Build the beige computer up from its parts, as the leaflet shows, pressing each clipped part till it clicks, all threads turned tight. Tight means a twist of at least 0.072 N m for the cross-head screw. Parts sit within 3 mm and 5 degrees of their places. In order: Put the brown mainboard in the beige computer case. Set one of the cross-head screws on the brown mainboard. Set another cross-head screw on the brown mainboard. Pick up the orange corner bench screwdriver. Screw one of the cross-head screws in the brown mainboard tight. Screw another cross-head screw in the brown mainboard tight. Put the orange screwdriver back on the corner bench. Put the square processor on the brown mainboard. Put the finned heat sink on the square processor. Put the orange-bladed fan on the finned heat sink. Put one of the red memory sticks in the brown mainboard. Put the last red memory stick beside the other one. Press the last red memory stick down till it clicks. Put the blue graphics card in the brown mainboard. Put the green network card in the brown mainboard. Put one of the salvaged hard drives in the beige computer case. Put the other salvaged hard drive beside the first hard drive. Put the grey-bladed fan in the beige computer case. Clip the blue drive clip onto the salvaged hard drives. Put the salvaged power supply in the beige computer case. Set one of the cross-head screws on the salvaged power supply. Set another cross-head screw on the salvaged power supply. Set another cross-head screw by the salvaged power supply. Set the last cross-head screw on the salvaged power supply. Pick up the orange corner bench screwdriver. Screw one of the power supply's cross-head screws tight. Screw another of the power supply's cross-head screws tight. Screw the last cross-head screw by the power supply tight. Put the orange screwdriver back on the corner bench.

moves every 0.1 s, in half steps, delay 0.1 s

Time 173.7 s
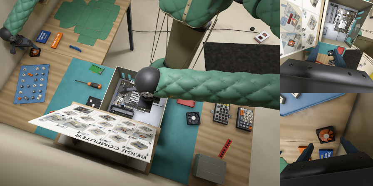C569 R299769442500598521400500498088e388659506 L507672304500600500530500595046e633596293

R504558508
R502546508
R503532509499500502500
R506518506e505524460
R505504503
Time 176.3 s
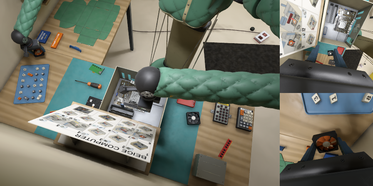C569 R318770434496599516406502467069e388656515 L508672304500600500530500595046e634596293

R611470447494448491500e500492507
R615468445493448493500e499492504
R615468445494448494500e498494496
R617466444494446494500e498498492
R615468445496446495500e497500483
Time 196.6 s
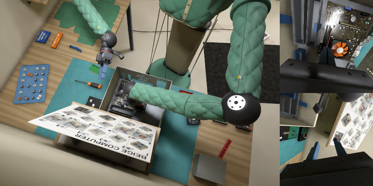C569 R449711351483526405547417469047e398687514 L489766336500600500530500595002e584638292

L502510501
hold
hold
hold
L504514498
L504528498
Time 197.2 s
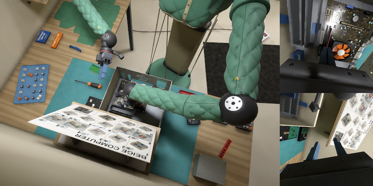C569 R448711352483526405547417469047e398687514 L489768336500600500530500595002e583640292

L504528501499500502500
L503518499
hold
L504500501498500499500
hold
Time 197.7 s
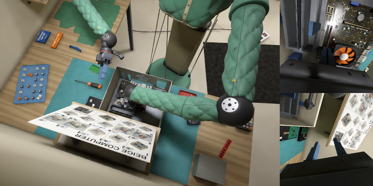C569 R448711352483526405547417469047e398687514 L489774335499600500530500595002e583645293

hold
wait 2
L503500499
L503502499
L503506499
L503510499
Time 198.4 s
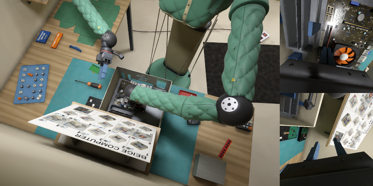C569 R448710352483526405547417469047e398687514 L489774335500600500530500595002e582645293

L503514499e487514505
L503516499e487514505
L503516499e489516505
Le489516505
L504510501
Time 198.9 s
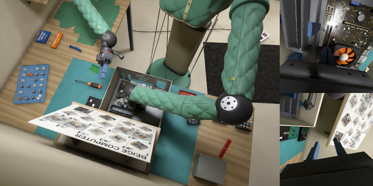C569 R449711352483526405547417469047e398687514 L489775336500600499530501595002e582645293

L504506501
hold
hold
hold
L504500501
L504496501
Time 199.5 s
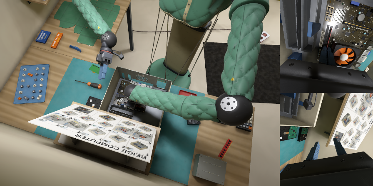C569 R448711352483526405547417469047e398687514 L489775336500600500530500595002e582644293

L503492499
L503490499
hold
hold
L503490499500500500510
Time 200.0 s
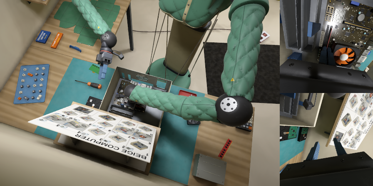C569 R448711351483526405547417469047e398687514 L489775336500600500530500595002e582644293

L503490499500500500506
R514496497498502484471 L504472501
R530494491494506455500 L504442501
R543494486490508433500 L518424495e517456492
R546494485489510427500 L543424486e542450488
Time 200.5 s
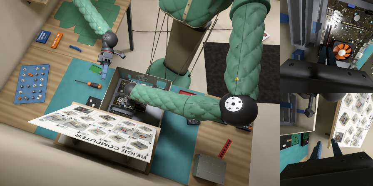C569 R452710350486526405528408471021e399690514 L489767335500600500530500595006e584641292

R547492484489510427500 L570426472e574448483
R549490485489510427500 L590430464e595454485
R549492485489510427500 L601432462e607456488
R546492485490510426500 L603432461e614454493
R546492485492508427500 L601438462500498500540e614464500
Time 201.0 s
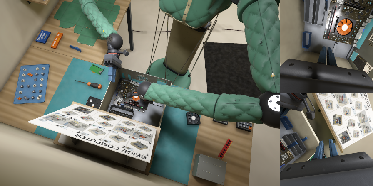C569 R464708346494523403461410481018e409708511 L510748327499600500530501595006e606626288

R545494487494508426500 L603446459500496500500e619472506
R546492485496508425500 L607454452501490498500e625480512
R543488486496508427500 L609470450501484498500e621488517
R545494487496506427500 L609492446500478500500e618500522
R545492487497506426500 L610510441498470499500
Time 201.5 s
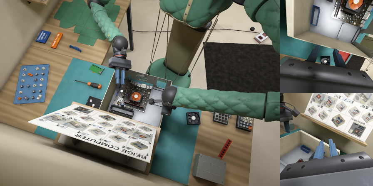C569 R475707342502520402411455489018e425727508 L537737315499600500522500598046e641618290

R543492486499506427500 L604522443499466497500e615544530
R542490488502506426500e548540482 L604532443501464498500e621576539
R542490488503506425500e587562472 L604536440500462500500e611566544
R542490488503504425500e607574471 L603536441498460499500
R544494489504504426500 L599532444498462499500
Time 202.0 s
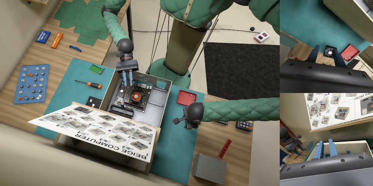C569 R487705338510517402403521494018e445743504 L565745298499600500490500599046e674629301

R541490489504504426500 L601532440500462500500
R541492489505502428500 L604534440500462500500
R537492491503502435500 L600534442498462499500e551506532
R529492493503502449500 L601534440498462499500
R517496497502502468500 L600532442500462500500
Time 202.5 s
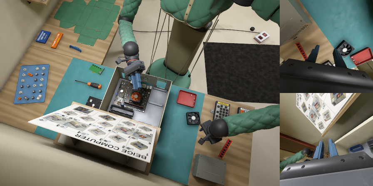C569 R498704334517512402435576498018e473758498 L592755282500600500456500590046e694634312

R506496499500500486500 L600532445500462500500
R502498504499500494500 L601534443498462499500e528508524
L593532445498464499500e521510519
L590530450500468500500
L569522462500476500500
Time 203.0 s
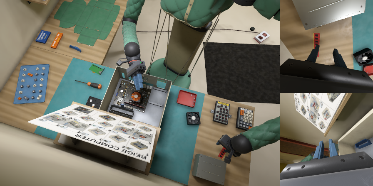C569 R499703334518511402443582498018e480760497 L618765266500600500428500570046e705636321

R501496503500500500500 L544510474498484499500
L522504489498490499500
hold
hold
hold
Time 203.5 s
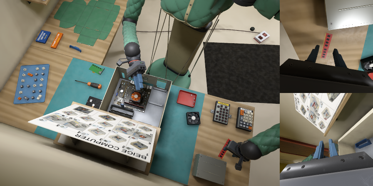C569 R500703333518511402443582499018e480760497 L627768261500600500421500562046e708637324

hold
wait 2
R498498503 L497496505
R497498505
hold
L498496503
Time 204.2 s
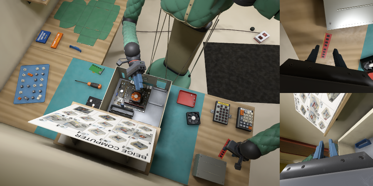C569 R499703334518511402443582499018e480760497 L626768262500600500421500562046e708637323

hold
L499498502
L500522500
L499554502
L499568502e459530468
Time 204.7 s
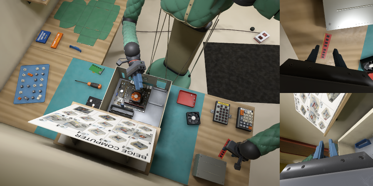C569 R499703334518511402443582499018e480760497 L626769261500600500421500562046e707638322

L499562502
L501546503
L499526504
L501510503
hold
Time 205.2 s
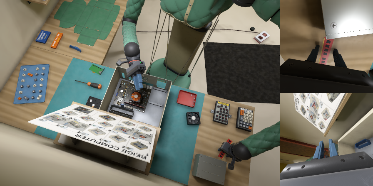C569 R499703333518511402443582499018e480760497 L626784261500600500421500562046e700643317

hold
L501500503500500500460
L501500503500500500460
L501500503500500500460
L501500506500502500471
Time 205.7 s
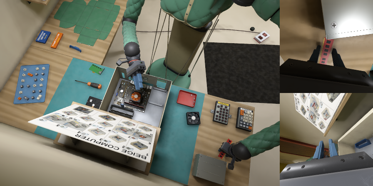C569 R499703334518511402443582499018e480760497 L626784261500600500421500562029e700643317

hold
L499500504500500500500
R499496504
hold
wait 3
R521506487509488504500 L498472506
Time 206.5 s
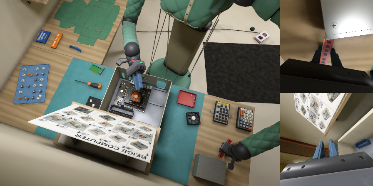C569 R499703334518511402443582499018e480760497 L626784261500600500422500562029e700643317

R542516470517474507500 L489444509499498504500
R549518463522468507500 L455430520500492514500
R550520466523468508500 L417428538503486524500
R551518467523468508500 L398428547504484529500
R551520467523466508500 L394432549502482533500e505492503
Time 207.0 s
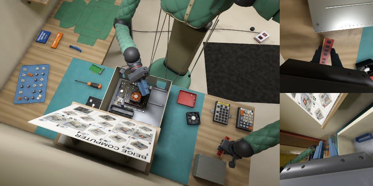C569 R509708326535526410439579498018e464753484 L617772265491600500419493558029e705640321

R550520469523466508500 L397434549502482533500e500494500
R550518469523468508500 L398432547502482533500e500496500
R550518469523468508500 L397434549502484533500e496494495
R549518470520468509500 L397434549502484533500
R547518469520468509500 L393432548502482533500
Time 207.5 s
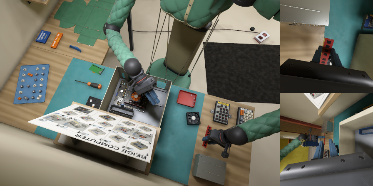C569 R522714317556546431434575496018e451742462 L590755277463593498416468544029e708638324

R546518471523468508500 L395432547502482533500
R546516471523468508500 L395430547502484533500
R543516471523468508500 L398430547502484533500
R542514473522470507500 L404434546503484531500
R536512479517474507500 L418444539502486526500
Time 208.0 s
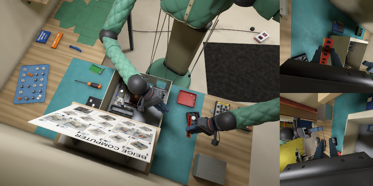C569 R535719308568562460430571491018e449730438 L562738288439579492423444530029e705638321

R526506486513482506500 L441458530501490520500e476502479
R513502495507490504500 L467476521499494512500e480502484
R504498501 L485488512
hold
L499496504
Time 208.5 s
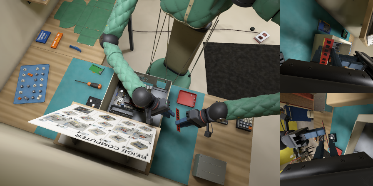C569 R541722304570568477429569488018e452725426 L549730294429569488430433523029e702639319

hold
R502500501
R514512497
R525522495
R529524496
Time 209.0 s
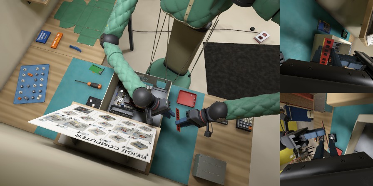C569 R542723303570568476429569487018e453725426 L549729294429569488430433524029e702639319

R527522496
R521518497
R516512498
R507504500499502497500
hold
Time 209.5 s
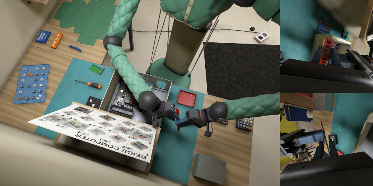C569 R548729301570568477429569487018e458727425 L549729294429569488430433524029e702639319

R501498503500500500500
R501496503
R501496503500500500482
hold
hold
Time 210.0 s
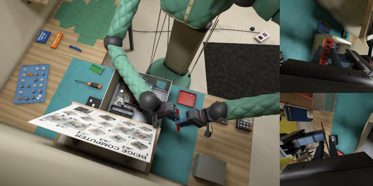C569 R548729301570567476429570488018e458727425 L549729294429569488430433524029e702639319

hold
hold
hold
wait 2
L499496504500500500518
hold
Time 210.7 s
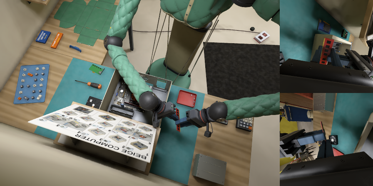C569 R548729301570567476429570488002e458728425 L549729294429569488430433524029e702639318

hold
hold
L499498504
hold
L513484506
L539458510
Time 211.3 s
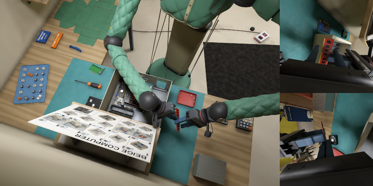C569 R548729301570567476429570488002e458728425 L549729294429569488430433524047e702639319

L544450499494508498500
L520466475485522497500
R485494519496490509500 L478496447478536497500
R458490541490472525500 L448522424472544495500
R435486560487458537500 L431536417467548495500
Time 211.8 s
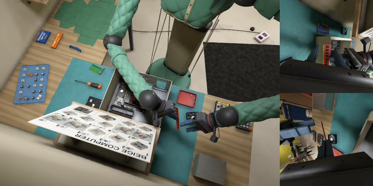C569 R547729304568570478427566483002e457727425 L553723286428569493435438544047e706636322

R431486569487452540500 L425542422466550494500e400516427
R428492570487450540500 L423546436465552495518
R422510565490448539500 L418554454462556499500
R415532558494446537500 L413566475461558500500
R412554544499450530500 L410572494463556501500
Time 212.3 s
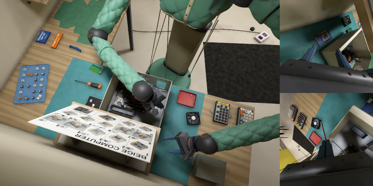C569 R527729319546589495425535443002e438712426 L532737268430571505465460585065e682642305

R409566535502454526500 L408578508464556503500e386572461
R407572531502454526500 L404582517464556503500
R408570529502454526500 L407578519466554504500
R408572529502454526500 L416572520469548503500
R413568528502456526500 L436556517473538504500
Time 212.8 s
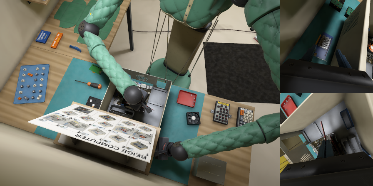C569 R503748327523597510449521417002e427704430 L508758270434573518513488598065e655660297

R422570527501460523500 L458536512482526502500e433542496
R439566522500470517500 L480518508490514500500
R468560512500484510500
R488548507499494504500
R499530502
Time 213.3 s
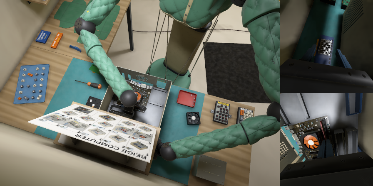C569 R488766332505599516470516406002e422700433 L500766272436574520530500595065e644667296

R499512502
hold
L498496503
R501498503
R501498503
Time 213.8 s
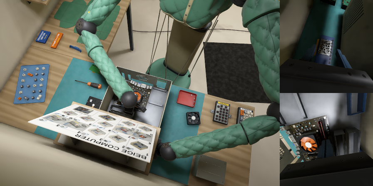C569 R488769332504599515470516406002e423702434 L499766271436574520530500595065e643667296

R501504503
R501518503
R499528504499500497500
R499524504e510506492
R501514503
